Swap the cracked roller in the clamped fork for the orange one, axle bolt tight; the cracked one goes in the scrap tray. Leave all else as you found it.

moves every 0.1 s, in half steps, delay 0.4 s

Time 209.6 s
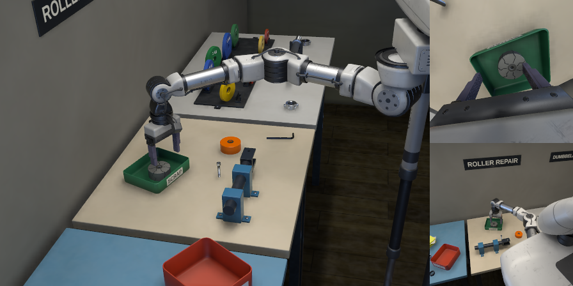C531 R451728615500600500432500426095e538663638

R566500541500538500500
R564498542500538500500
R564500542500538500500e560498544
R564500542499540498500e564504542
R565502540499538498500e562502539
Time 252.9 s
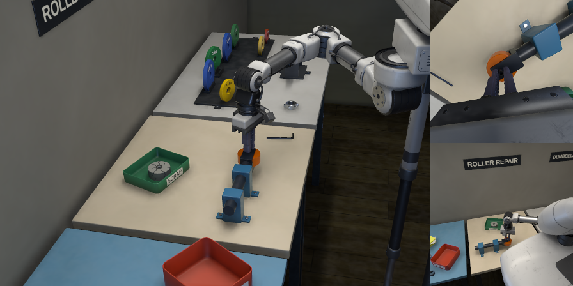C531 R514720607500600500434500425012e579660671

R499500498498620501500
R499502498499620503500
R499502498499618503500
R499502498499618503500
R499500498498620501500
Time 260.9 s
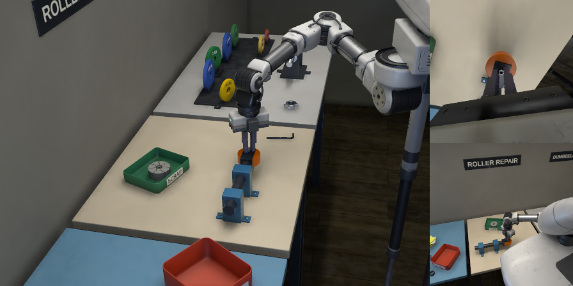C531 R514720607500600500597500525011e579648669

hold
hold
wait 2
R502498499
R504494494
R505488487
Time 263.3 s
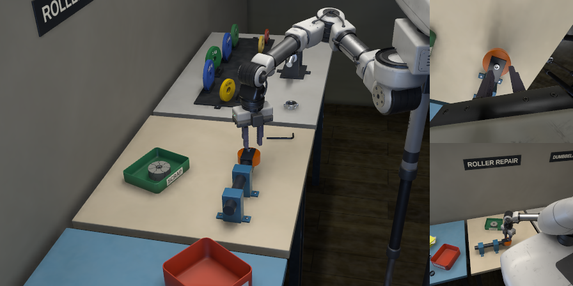C531 R517716608500600500594500533032e581646669

R526504570500462500500
R525506568502462499500
R524510566502462499500
R522514562502462499500
R522516560500462500500
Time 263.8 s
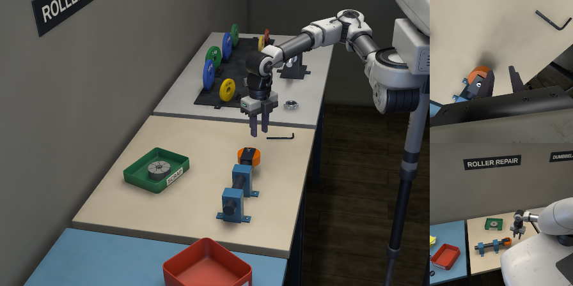C531 R524716625500600499579501561032e598650675

R521518559500462500500
R520520557500462500500
R519524555502462499500
R518526553502462499500
R517528549500462500500
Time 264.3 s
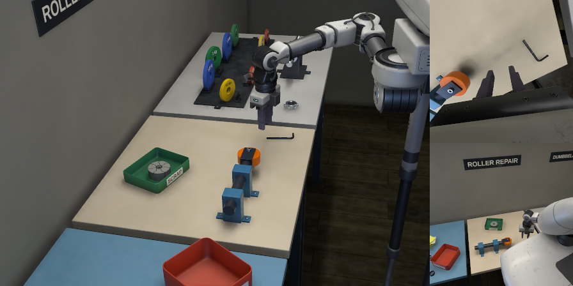C531 R529719641500600499555501584032e611653677

R515528546500464500500
R516528541500468500500
R511522530502474499500
R509514520500482500500
R504506509
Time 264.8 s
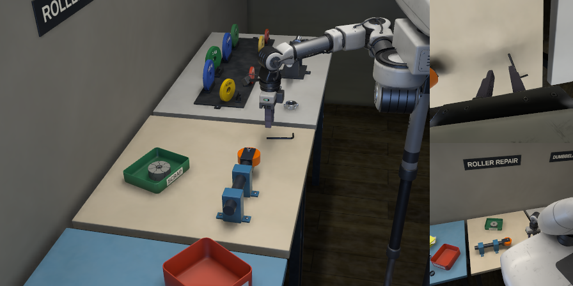C531 R534725654500600499525501597032e621658677

hold
hold
hold
hold
R500508500503500501492
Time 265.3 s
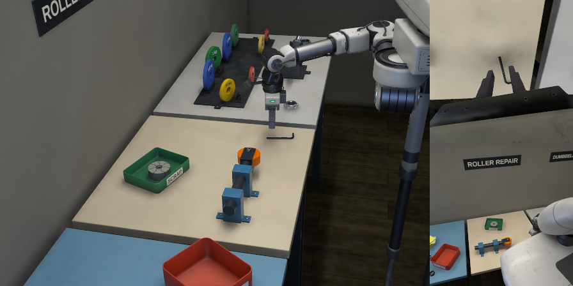C531 R536729660500600499508501600032e625660677

R500518500
R499532498
R499542498500502500500
R499548498
R500544500
R500534500
R500524500
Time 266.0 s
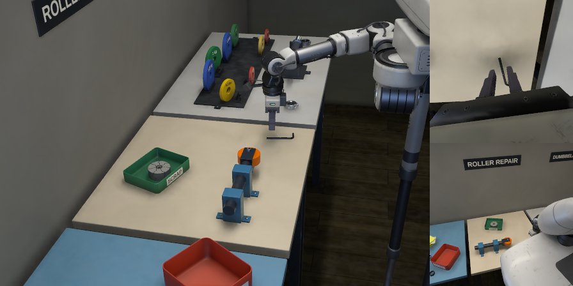C531 R536732660500600500509500600024e625662677

R500514500
R500506500
R500502500e504508500
R500502500500500500476
hold
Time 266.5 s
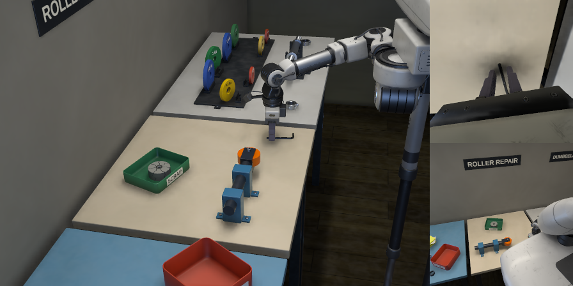C531 R536742659500600500509500600024e624666677

hold
hold
hold
hold
hold
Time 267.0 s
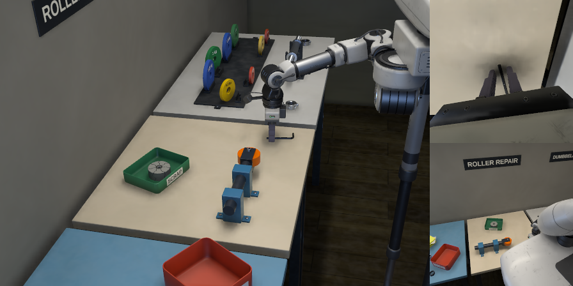C531 R536743659500600500509500600024e624668677

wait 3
R500494500
R499484498
R496466495496500500500
R493450490491498499500
R485434476479496502500
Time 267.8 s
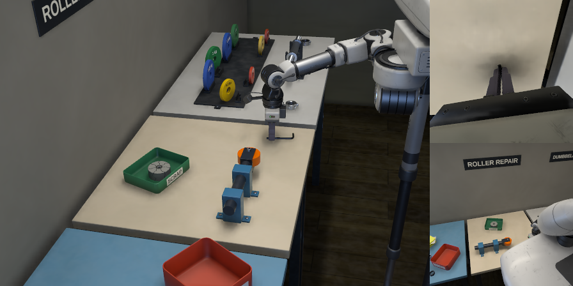C531 R536743659500600500509500600005e624668677

R474422461467494503500
R464416446453492503500
R456416434444490502500
R449426422438490503500
R445436417434490502500
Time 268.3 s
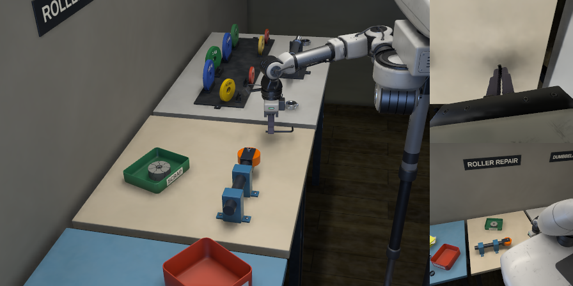C531 R535733657499600494508506599005e624665677

R441450412430488500500
R438460411429488498500
R438470411429488498500
R439474413429488498500
R439478413430488495500
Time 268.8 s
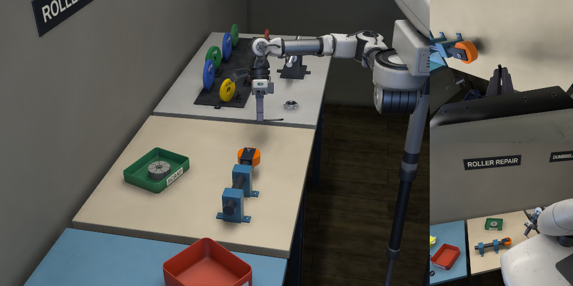C531 R524714640499586449500551586005e614671677

R438482418432490494500
R444492426440490493500
R452500438449492493500
R463510455465494493500
R474518470477498497500
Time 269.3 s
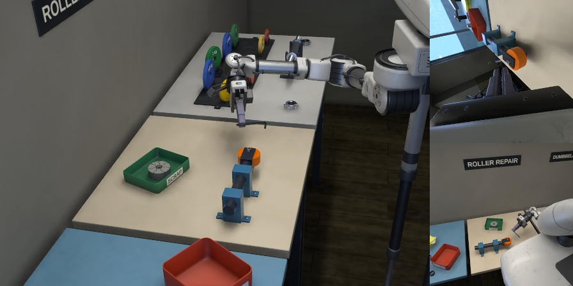C531 R508706619509541409496591541005e593690672

R485518480488500498500
R491514489493500499500
R496506495
hold
hold
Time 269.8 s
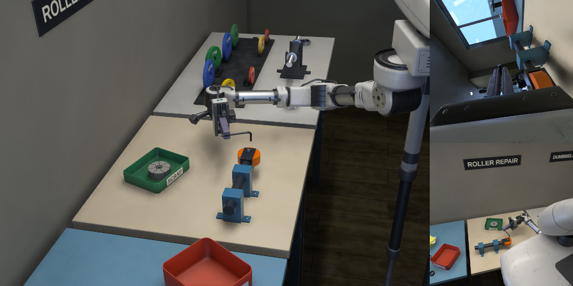C531 R497706605516503401499600503005e578705662

hold
hold
R501504497
R501508497
R501510497
R500510500
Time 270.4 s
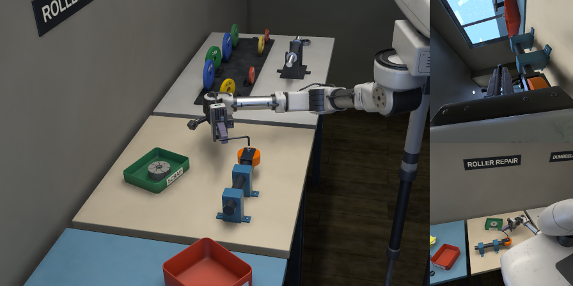C531 R496708603516500401500600500005e577707660

R500510500
R500508500
R496506502
R494504502500502500500
R496504500
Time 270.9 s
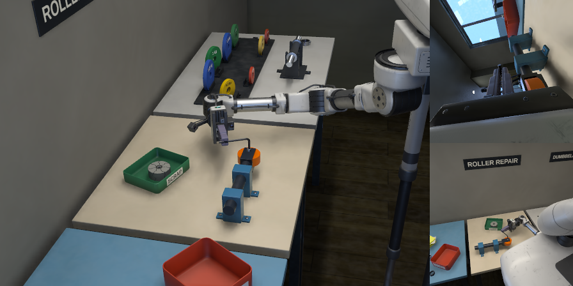C531 R496710603516500401500600500005e577708660

R500504496501504502500
R504502498501504502500
R505502502501504502500
R503502507501504502500
R499502509
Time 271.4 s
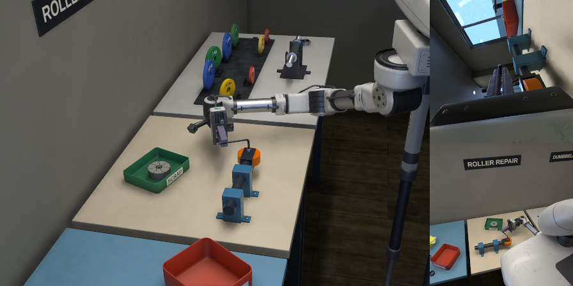C531 R496711603516500401501600500005e577708659

R497502508501502502500
R494504502501502502500
R496506502501506502500
R499508503501508502500
R500508504501512502500
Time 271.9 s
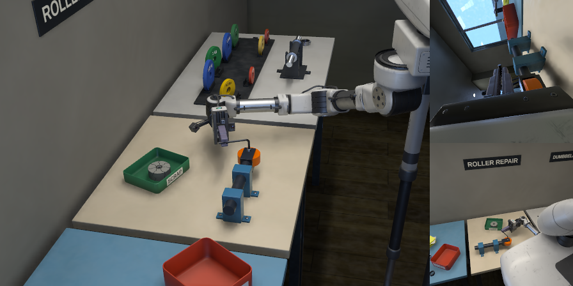C531 R496711604512500401500600500005e579709660

R501506506501512502500
R501506508502512504500
R501504508502510504500
R501506506502510504500
R501506506502510504500
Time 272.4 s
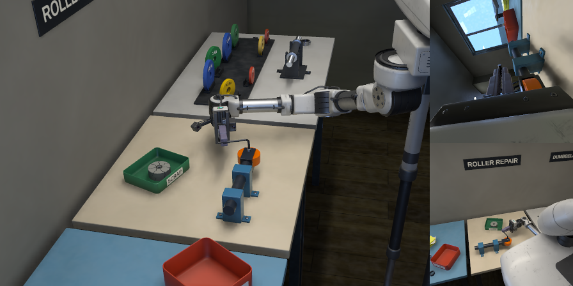C531 R495711605507500400501600500005e582710661

R501506506501510502500
R501506506502510504500
R502506506503510503500
R503506507503510503500
R504504509502510504500
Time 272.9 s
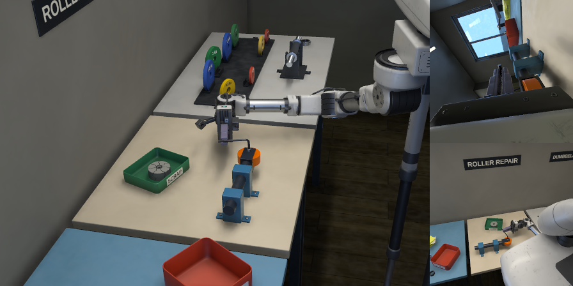C531 R495711606496499400501600499005e588712661

R502504510502510504500
R501500508500510500500
R501502506500510500500
R501500506500510500500
R502500506500510500500
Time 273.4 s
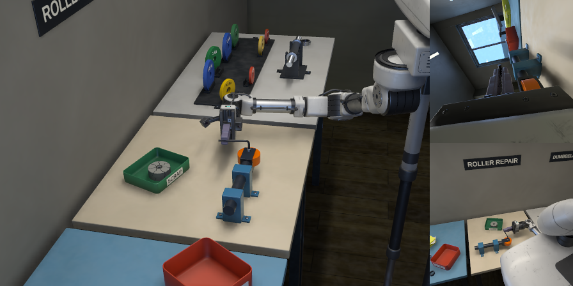C531 R495712608487500401500600500005e593714662

R503502501502502499500
R501502497500494500500
R502502495
R501502497
R502502499503498501500
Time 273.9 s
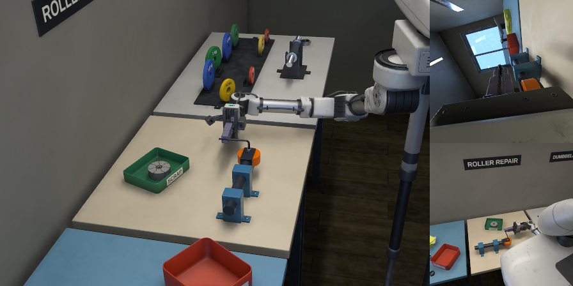C531 R496712610479500402500600500005e599716662

hold
R502502499
R503502501500502500500
R503502507500506500500
R505502511500510500500
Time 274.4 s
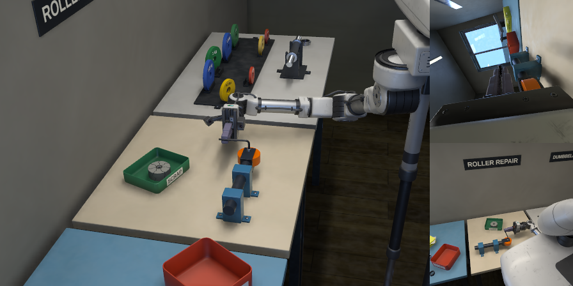C531 R496712609481500402500600500005e597716662

R506500515503510501500
R507502517502512499500
R508502518500514500500
R509502520500514500500
R511502521500512500500
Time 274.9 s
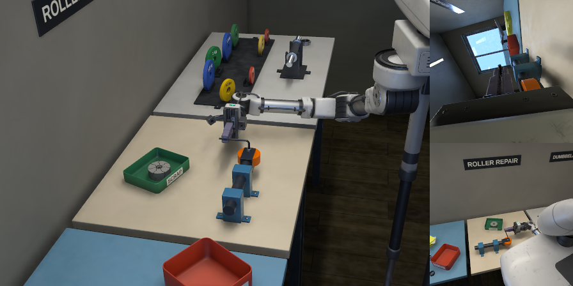C531 R496712610476500403500600500005e600717662

R511502521502512499500
R514502522502512499500
R513502520500508500500
R512502517500502500500
hold
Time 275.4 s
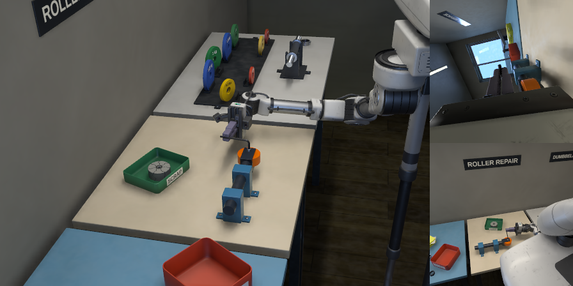C531 R496712613463500407500600500005e607719661

R510502513
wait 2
R511502515502500499500
R511502515502502499500
R512502517502504499500
R511502515500502500500
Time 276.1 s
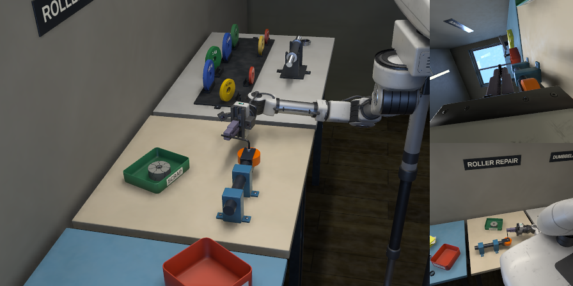C531 R497712614458500409500600500005e612721660

hold
R510502513
hold
hold
R511502515502502499500
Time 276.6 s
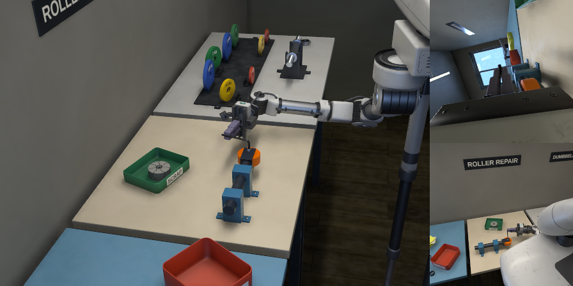C531 R497712615454500411500600500005e614721660

R513502516502504499500
R513502516502506499500
R513502516
R513502514500500500500
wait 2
R513502514502500499500
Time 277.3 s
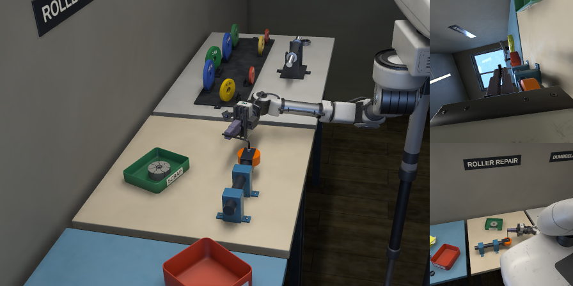C531 R498712615452500413500600500005e616722659

R513502516502504499500
R513502516502506499500
R513502516500504500500
R513502514500502500500
hold
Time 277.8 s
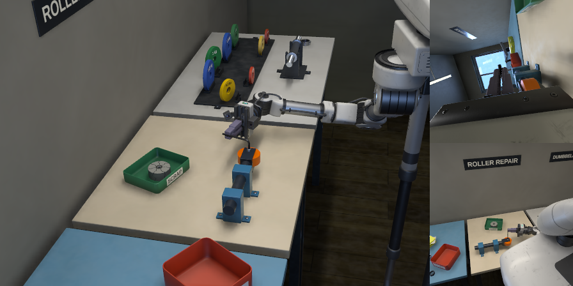C531 R498712616449500414500600500005e618722659

hold
hold
R512502512502500499500
R514502513502504499500
R515502515502506499500
